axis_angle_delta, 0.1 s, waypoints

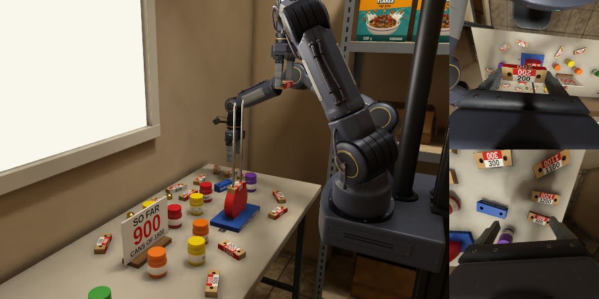R 648 -308 123, 0 0 -100, 14 -99 0, 107. L 362 -80 486, 0 0 -100, 0 100 0, 89. Base. Camera -19 1068 626, 44 -85 -30, -89 -46 1

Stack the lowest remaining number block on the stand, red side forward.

right position: 0.0 0.0 0.0
left position: 0.1 0.1 0.0; gripper: 8.4
base: 6.8 4.5 0.1
